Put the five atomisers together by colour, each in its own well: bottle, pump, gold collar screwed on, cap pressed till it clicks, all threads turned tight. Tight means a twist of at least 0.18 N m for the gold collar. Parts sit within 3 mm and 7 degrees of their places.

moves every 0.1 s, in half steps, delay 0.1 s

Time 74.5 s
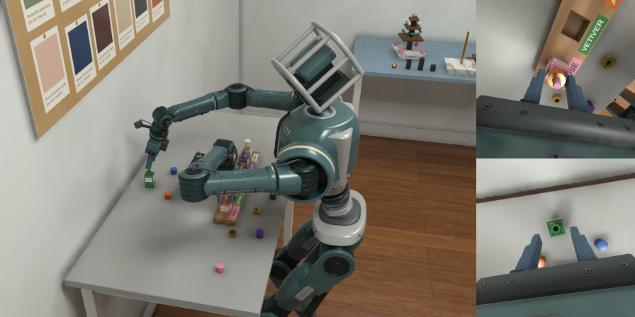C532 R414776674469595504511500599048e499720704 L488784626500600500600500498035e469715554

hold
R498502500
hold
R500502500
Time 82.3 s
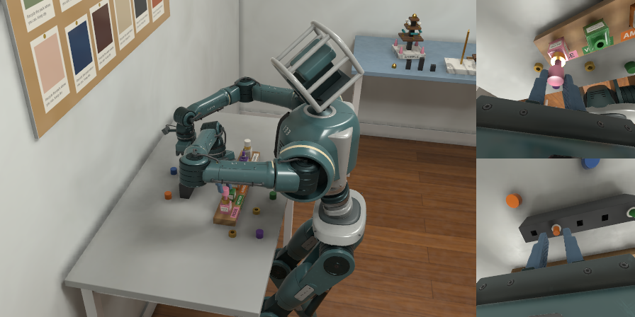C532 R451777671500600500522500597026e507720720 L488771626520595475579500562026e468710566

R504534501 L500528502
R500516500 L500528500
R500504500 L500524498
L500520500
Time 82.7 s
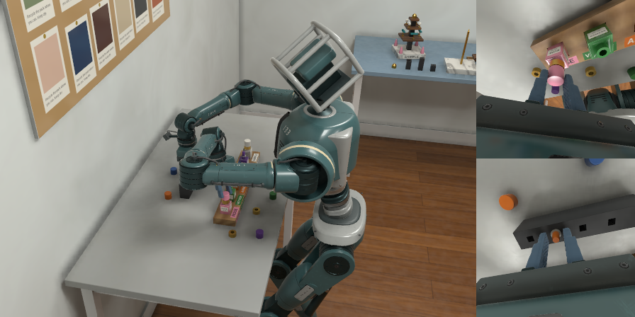C532 R452783671500600500523500597026e507723721 L488777626520595474579500562026e468713566

L500522500
L500528500
L500528500
hold
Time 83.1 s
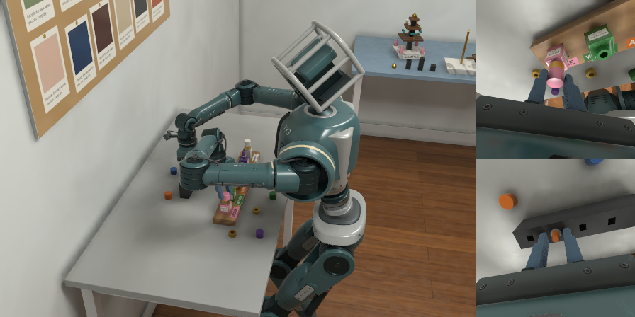C532 R452783671500600500522500597026e507723721 L488778626520594474579500562027e468714567

hold
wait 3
R496502501
hold
hold
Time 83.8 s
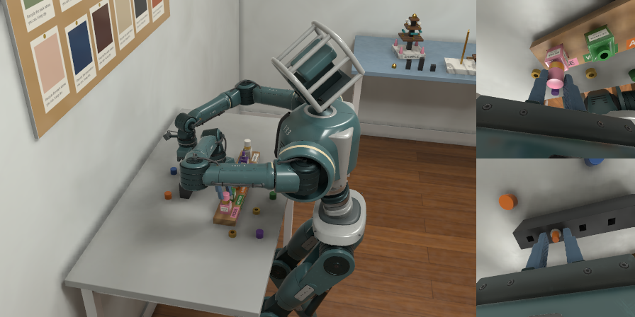C532 R452783671500600500523500597026e507723720 L488778626520594474579500562026e468714567

hold
R498500500500500500474
hold
hold
hold
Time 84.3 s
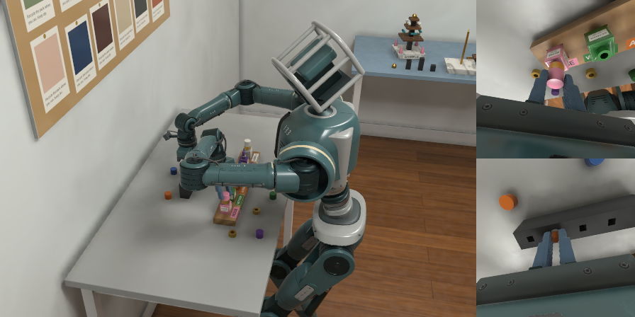C532 R452783671500600500523500597011e507723720 L488778626520594474579500562026e468714567

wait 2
L500514498
L500506498
L500500498500500500510
hold
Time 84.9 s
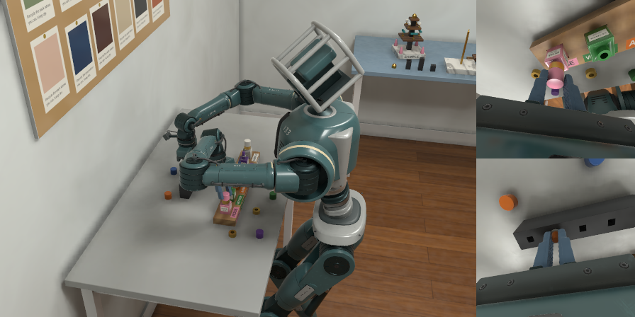C532 R452783671500600500523500597010e507723720 L488778626520594474579500562026e468714567

hold
hold
R500492500 L500486500500500502504
R500476500 L500460500e502470498
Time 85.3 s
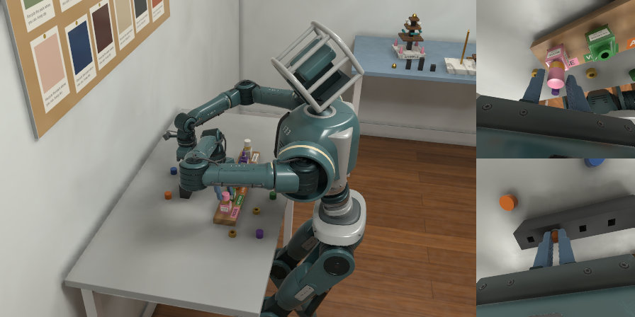C532 R452783671500600500523500597010e507723720 L488778626520594474579500562040e468714566

R500448500e498468502 L504450489503480504500
R500418500 L512460467508442511500
R520408496 L518480446512412518500
R553426490 L518506435512398522500
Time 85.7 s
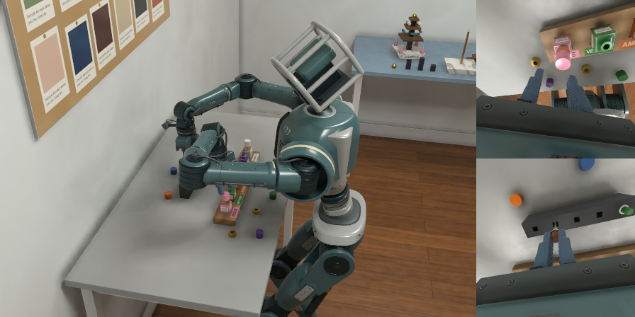C532 R452769671500600500523500597010e507716721 L489769621520597484557502582040e469707559

R581450487 L518528435506394523500
R601474485 L518546432501390524500
R611488483 L514570436498402523500
R612492481 L511594451497426517500
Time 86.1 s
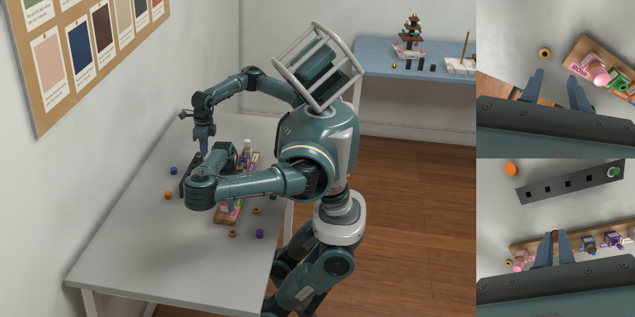C532 R471759667499600500523500597010e513711728 L493777606507600501481501598040e474707535

R606500482 L507592470496454509500
R597514484 L502564487497480505500
R573524488 L499536496
R537526493
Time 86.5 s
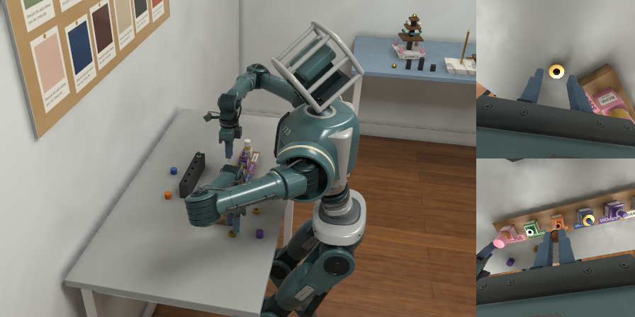C532 R493760663499600501522500597010e518711733 L494793600500600500454500589040e476717530

R512522498
R502510500
hold
hold
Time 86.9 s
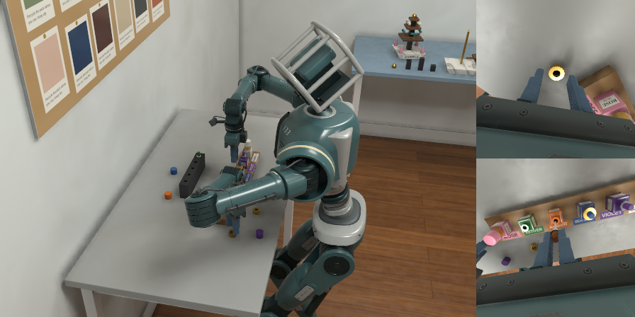C532 R496764663500600500523500597010e518713734 L494794600500600500454500589040e476718531

R500514500 L498520502
R502528502 L498538502e496516511
R502540502 L498532502
R500546500 L500514500
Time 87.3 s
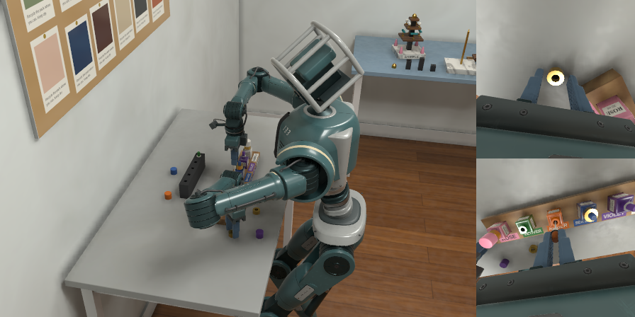C532 R496768663500600500523500597010e519715734 L494799601500600499454501589040e476720532

R500550500 L500504500
R500548500
R500536500e500510498
R500522500
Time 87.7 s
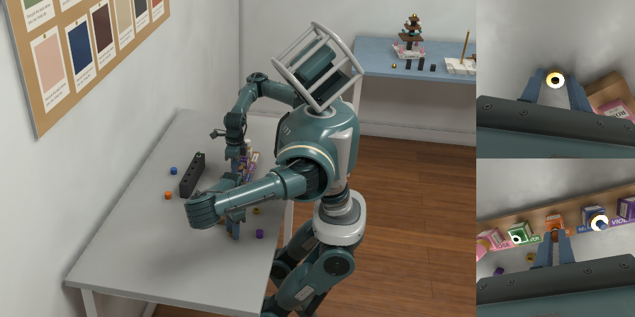C532 R496778663500600500523500597010e519721734 L494800601500600500454500589040e475721532

R500510500
hold
hold
R500502500500500500511 L500500500500500500460
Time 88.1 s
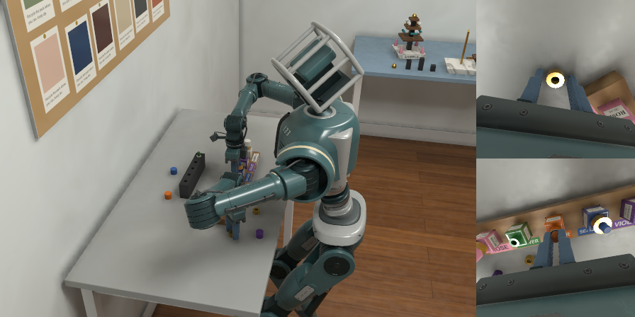C532 R496780663500600500523500597010e519721734 L494800601500600500454500589040e475721532

hold
hold
hold
hold
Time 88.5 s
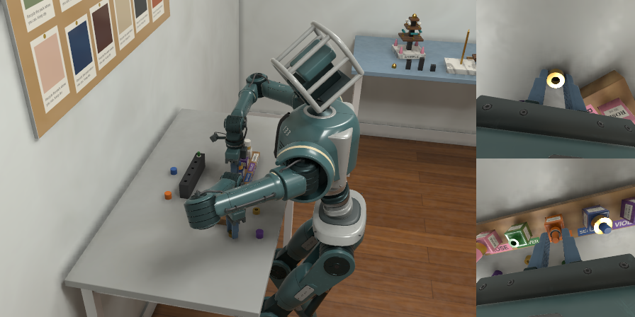C532 R496780663500600500523500597021e519721734 L494800601500600500454500589027e475721532

hold
R500488500500500500504 L500492500
R500466500 L500474500500498500500
R490452512 L499446504500494500500
R471450532 L500416512500488500500
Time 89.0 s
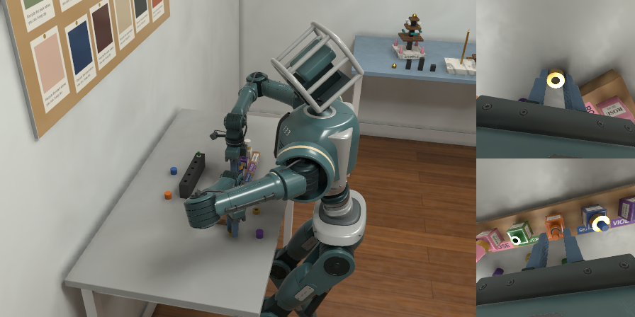C532 R496777663500600500522500597025e519720734 L494797601500600500454500589027e476719532

R449464552 L501402528500472500500e492444522
R434486570 L501402547498450500500
R424500582 L500416567498430500500
R422504584 L501438583500412500500
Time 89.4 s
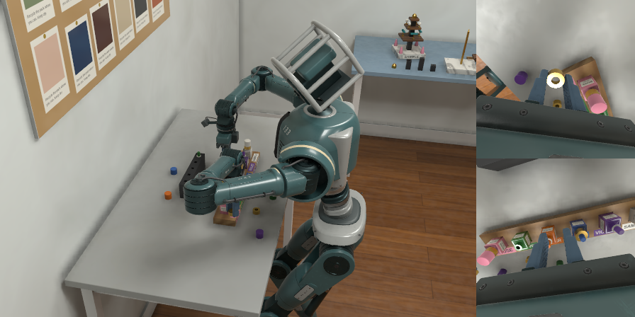C532 R486769673500600500523500597025e524715738 L494777607500600500435500576027e474708536

R424504582 L501462593500402500500e477472596
R424504582 L502484595500400500500e485478603
R425510579 L502498595500398502500
R434522570 L502506595500398502500
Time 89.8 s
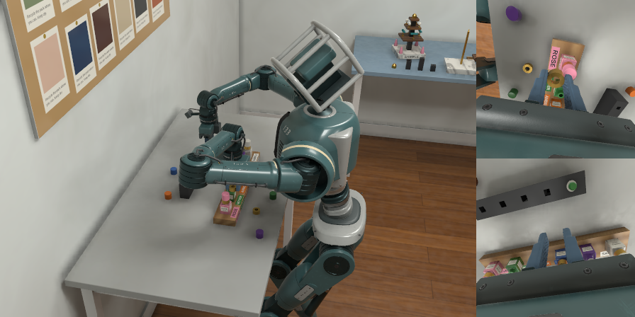C532 R470770692500600500523500597025e527716740 L495768626500600499401501516027e469702557

R452530548 L500508596502400502500
R476530525 L501510593502398502500
R493522507 L501512589500402502500
L502514587500408502500
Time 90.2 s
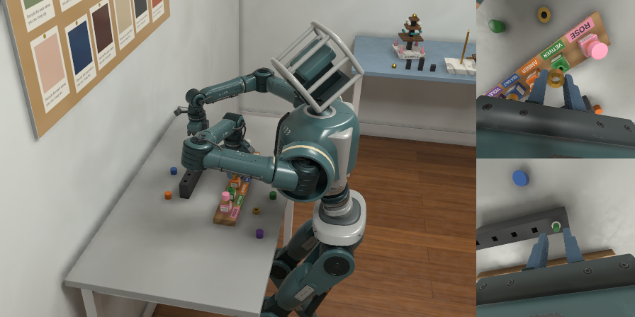C532 R459775704500600500523500597025e525718739 L495769647500600500418500442027e470702578

L503516569502426502500
L501520538502456500500
L499516514500482500500
L499508504
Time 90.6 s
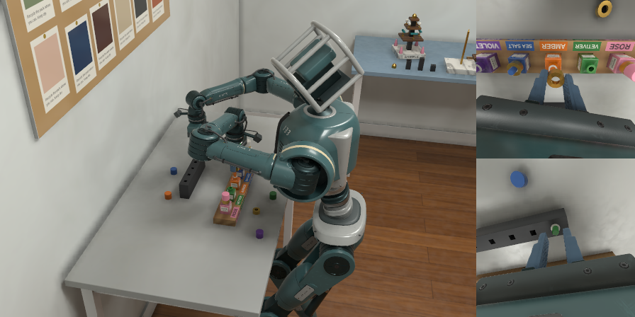C532 R459777704500600500523500597025e525719739 L496773662500600500459500409027e473704591

hold
hold
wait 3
R500500498
hold
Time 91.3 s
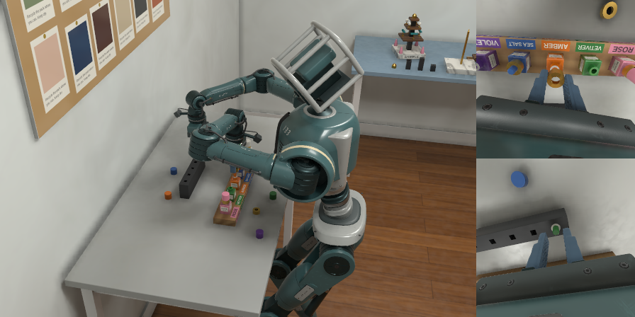C532 R459776704500600500523500597025e525719739 L496774663500600500461500408027e474705592

hold
hold
R502522502 L500510502
R502542502 L500522502
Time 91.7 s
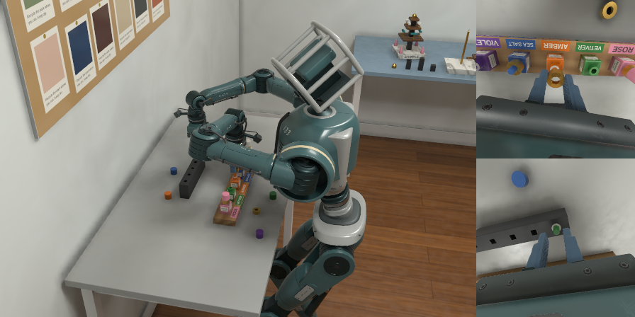C532 R459777703499600500523500597025e525719739 L496774663500600500461500408027e474705592

R502534502 L498528502
R500514502 L498530502
R500504500 L500526500
R500502500 L502518500
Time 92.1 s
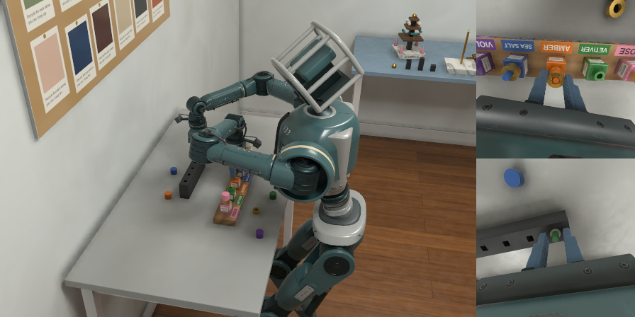C532 R460783704500600500522500597025e525721739 L496780663500600500461500408027e474708593

L500510500
hold
hold
R500500500500498500474
hold
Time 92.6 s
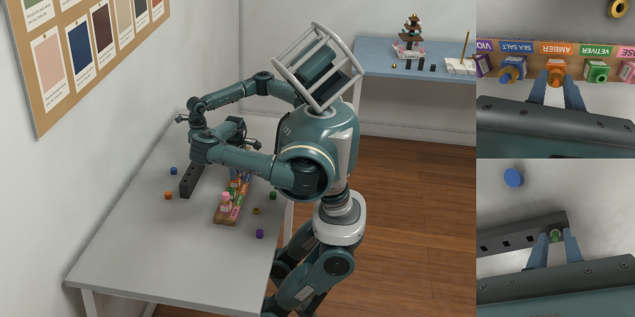C532 R460783704500600500522500597025e525722739 L496782663500600500461500408027e474709593

hold
hold
hold
hold
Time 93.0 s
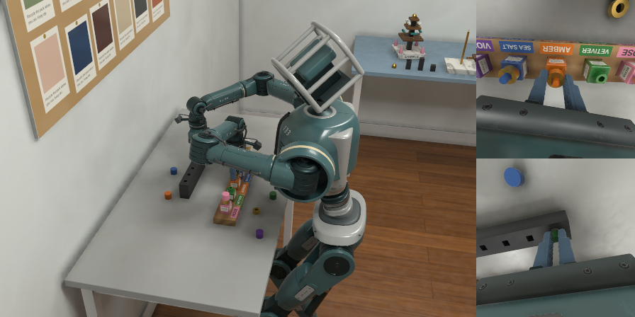C532 R460783704500600500522500598010e525721739 L496782663500600500461500408027e474709593

L500504500500526500500
L500502500500572500500
L500502500500606500500
L500502500500618500500
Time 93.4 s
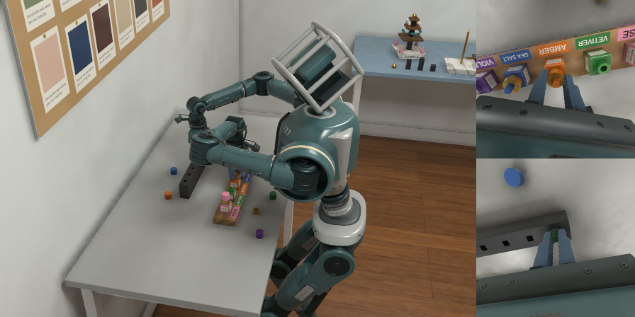C532 R460783704500600500522500598010e525721739 L496782663500600500432500427027e474709593

L500502500500618500500
L500502500500616498500
L500502502500620498500
L500502500502618500500e500498500
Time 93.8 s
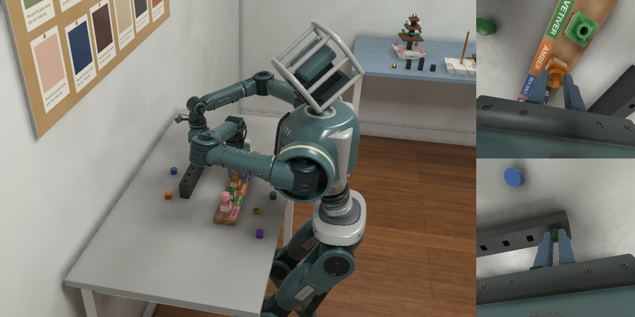C532 R460783704500600500522500598010e525721739 L496782663500600500400500506027e474711593

L500502500502620500500
L500500500500618500500
L500500502500616500500
L500500502500620500500
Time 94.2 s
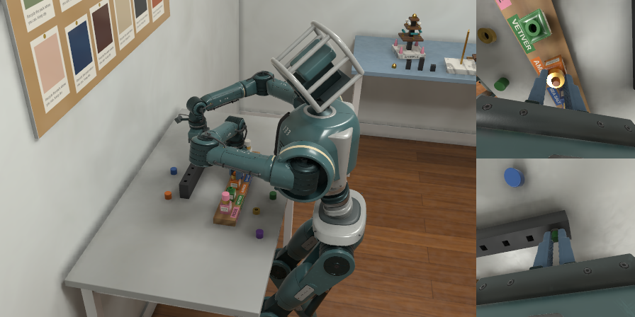C532 R460783704500600500522500598010e525721739 L496782663500600500443500582027e474711593

L500500502500618498500
L500500500500616498500
L500500500502616500500
L500500500502618500500
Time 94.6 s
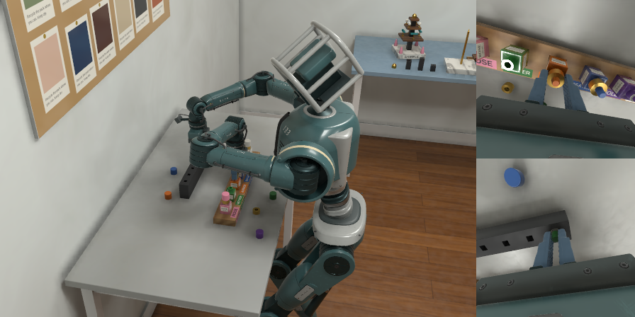C532 R460783704500600500522500598010e525721739 L496782663500600499528501596027e474712593

L500500500500618498500
L500500500500616498500
L500500500500618498500
L500500500500616500500
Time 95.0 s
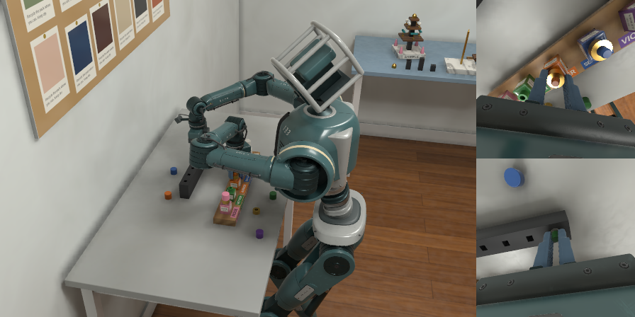C532 R460783704500600500522500598010e525721739 L496782663500600500592501539027e473713593

L500500500500590500500
L500500500500542500500
L500500500500512498500
hold
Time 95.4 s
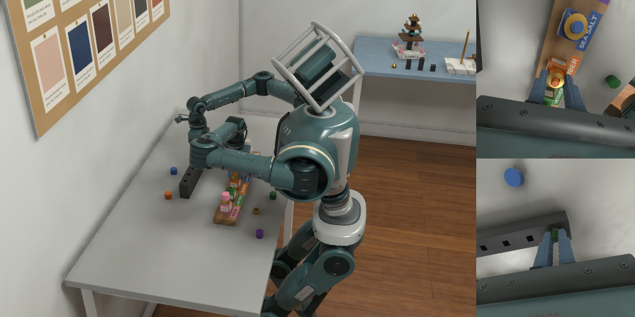C532 R460783704500600500522500598010e525721739 L496782663499600500599501487027e473713593

hold
L502500500500500500510
L502500500500500500508
hold
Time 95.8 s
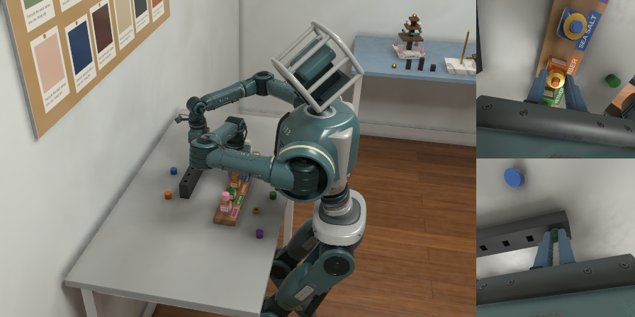C532 R460783704500600500522500598010e525721739 L496782663500600500599500487034e473713593

hold
L498500500500472500500
L500500500500426500500e500494500
L500500500500394500500
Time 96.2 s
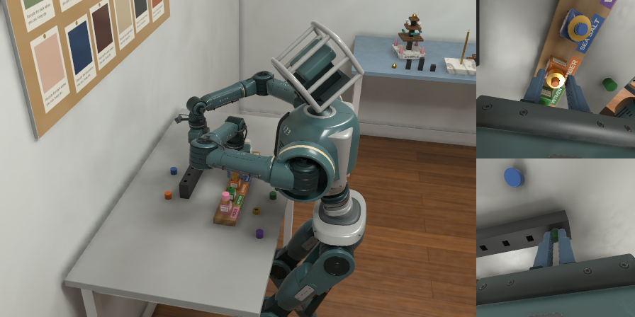C532 R460783704500600500522500598010e525721739 L496782663500600500600500503035e473713593

L500500500500384502500
R500502500 L500502500500382502500
L500500502500384500500
L500500502500382500500
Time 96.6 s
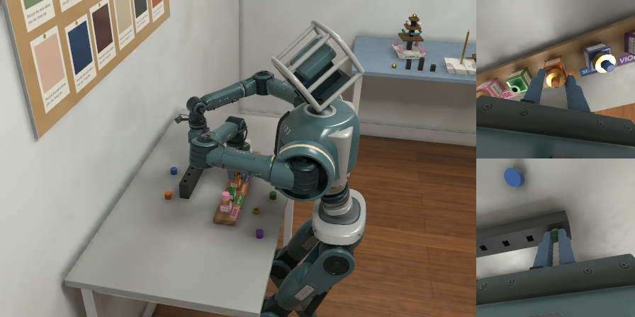C532 R460783704500600500522500598010e525721739 L496782663499600500563501578035e473712593

L500500500500382500500
L500500500500382500500
L500500500500382500500e500494500
L500500500500382500500
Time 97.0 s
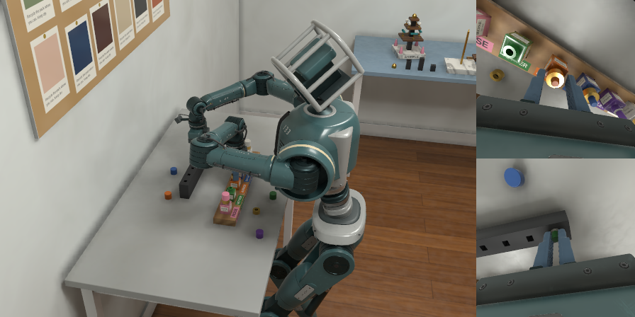C532 R460783704500600500522500598010e525721739 L496782663500600500478500598035e473712593

L500500500500384502500
L500500500500382500500
L500500500500384500500
L500500500500382500500
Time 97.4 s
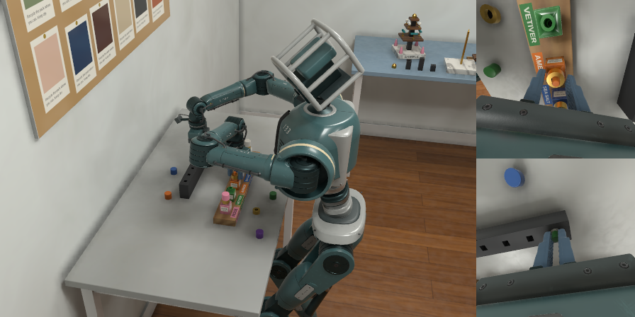C532 R460783704500600500522500598010e525721739 L496782663500600500411500545035e473711593

L500500500500382500500e503488504
Re498498500 L500500500498382500500
L500498500498382500500
L498498500500382502500
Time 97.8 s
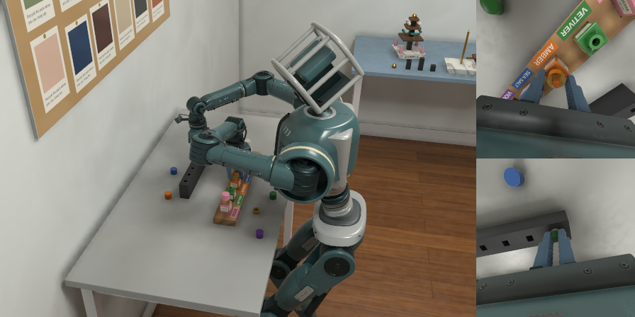C532 R460783704500600501522500598010e525721739 L496782663501600500409501458035e474710593

L500502500500384502500
L500500500500384500500
L500500500500382500500
L500500500498384500500e500500502
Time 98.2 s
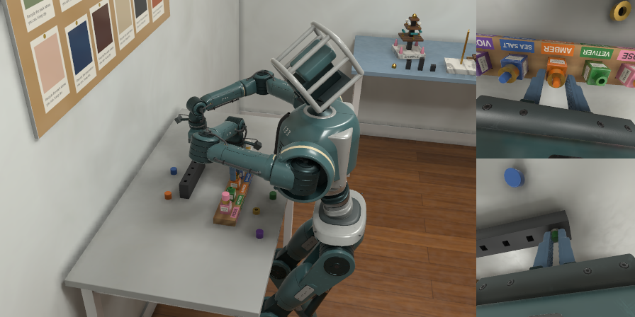C532 R460783704500600500522500598010e525720739 L496782663500600501475501403035e474708593

L500500500498382500500
L500500500500410502465
L500502500500456500500
hold
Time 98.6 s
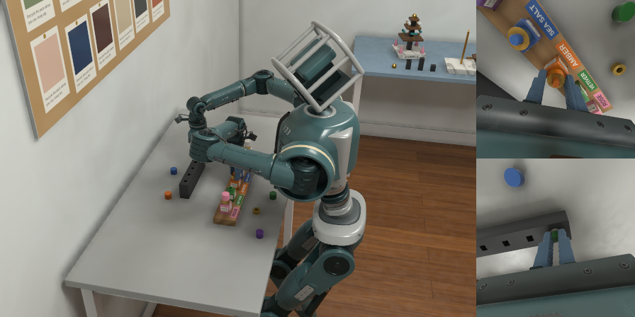C532 R460783704500600500522500598010e525720739 L496782663500600500546501411028e474707594

hold
L500502500500528500500
L500502500500574500500
L500502500500606500500
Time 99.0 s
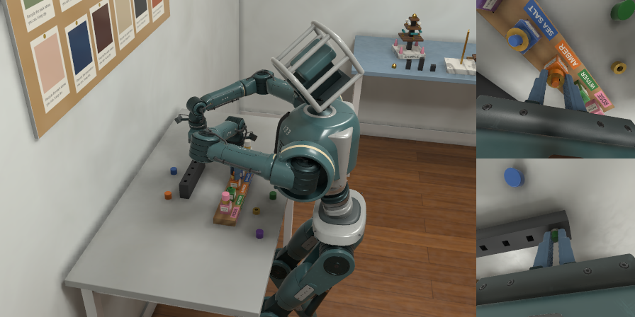C532 R460783704500600500522500598010e525720739 L496782663500600500534500406027e474707594

L500502500500618500500
L500502500500618500500
L500500500500620498500
L500500500500618498500
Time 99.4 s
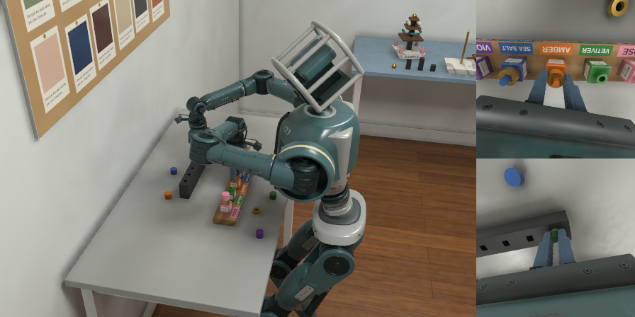C532 R460783704500600500522500598010e525720739 L496782663500600500450500414027e474709593

L500500500500616500500
L500500500502616500500
L500500500500618498500
L500500500500616498500
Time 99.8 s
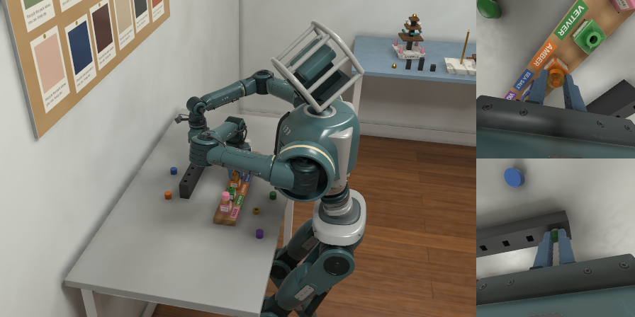C532 R460783704500600500522500598010e525720739 L496782663500600500401500484027e473710593

L500500502500618500500
L500500500502618500500
L500500500502616498500
L500500502500616498500
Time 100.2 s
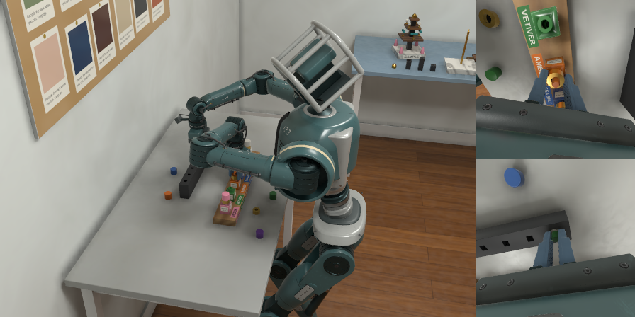C532 R460783704500600500522500598010e525720739 L496782663500600500426500567027e473712593

L500500502500616500500
L500500500500618500500
L500500500502618498500
L500500500500616498500e500494498
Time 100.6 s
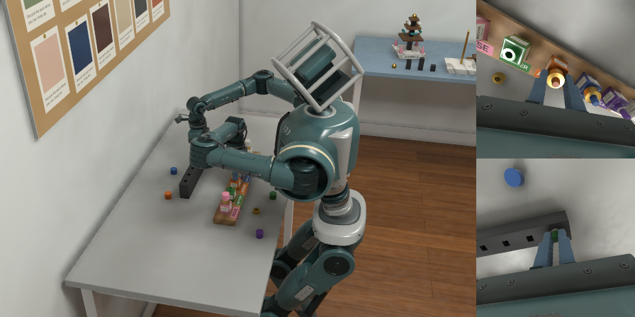C532 R460783704500600500522500598010e525720739 L496782663500600499505501600027e473712593

L500500500500618500500
L500500502500616500500
L500500500500616498500
L500500500500618498500
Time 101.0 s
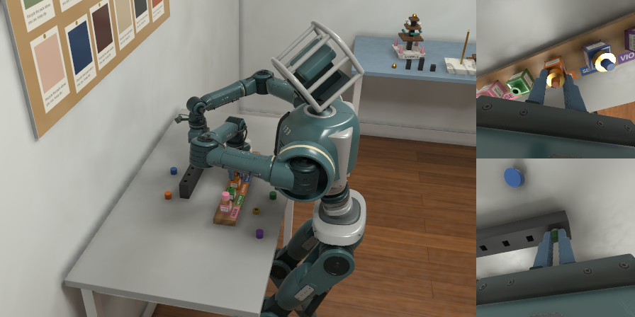C532 R460783704500600500522500598010e525720739 L496782663500600500581501559027e473712593

L500500500500618500500
L500500500500592500500
L500500500500542500500
hold
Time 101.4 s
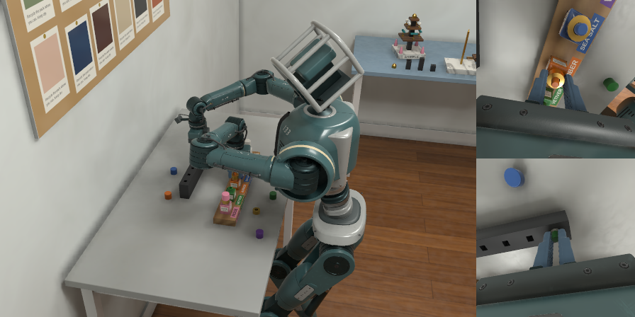C532 R460783704500600500522500598010e525720739 L496782663499600500600501490027e473713593

hold
L500500500500500500510
L500500500500500500508
hold
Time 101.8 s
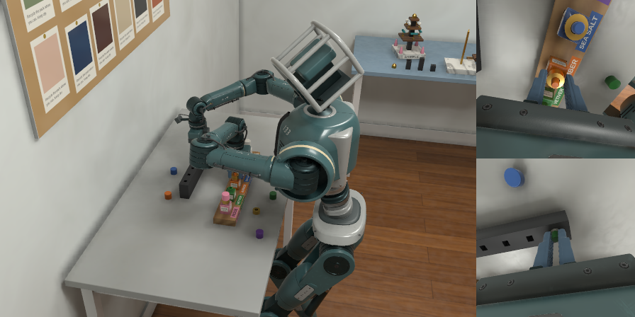C532 R460783704500600500522500598010e525720739 L496782663499600500599501489034e473713593

hold
L500500500500492500500
L500500500500450500500
L500500500500406500500
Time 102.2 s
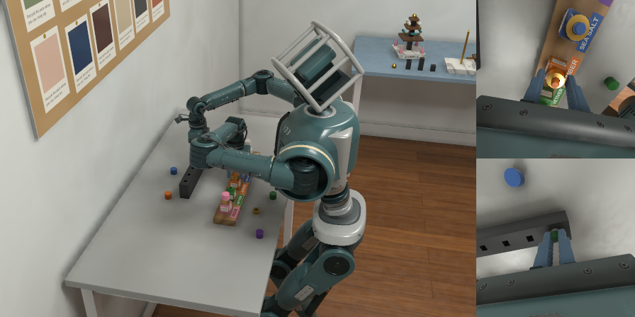C532 R460783704500600500522500598010e525720739 L496782663499600500600501496035e473713593

L500500500500386500500
L500500500500384500500
L500500500500382500500
L500500500500384500500
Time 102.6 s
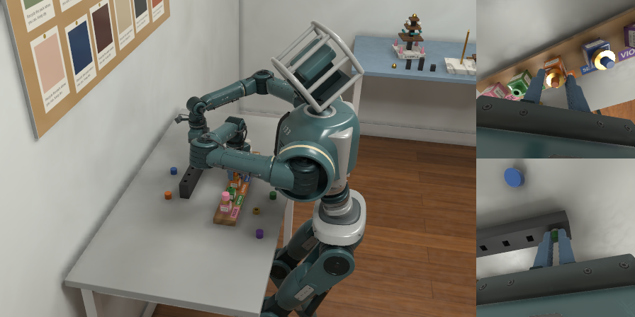C532 R460783704500600500522500598010e525720739 L496782663500600500569500572035e473713593

L500500500500382500500
L500500500500382502500e500494500
Re500504500 L500500500500382502500
L500500500500384500500e500494500
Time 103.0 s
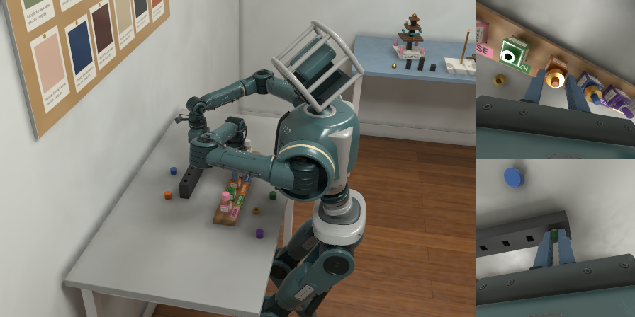C532 R460783704500600500522500598010e525720739 L496782663500600500487500599035e473712593

L500500500500384500500
L500500500500382500500
L500500500500384500500
L500500500500384500500
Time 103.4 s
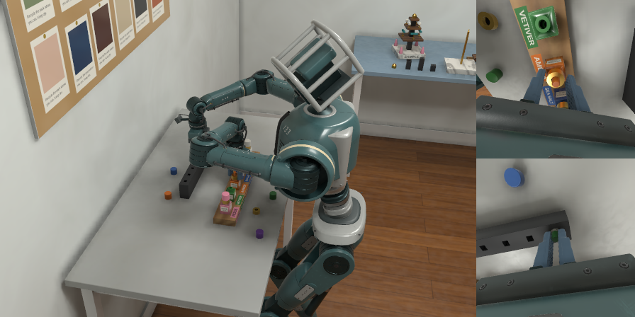C532 R460783704500600500522500598010e525720739 L496782663500600500415500553035e473711593

L500500500500382500500
L500500500498382500500
L500500500498382500500
L500500500500382502500
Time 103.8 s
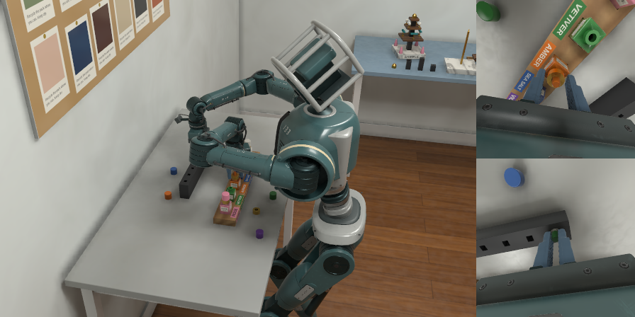C532 R460783704500600500522500598010e525720739 L496782663501600500406501467035e473711593

L500500500500384502500e503486504
L500500500500384500500
L500500502500384500500
L498498500500382500500
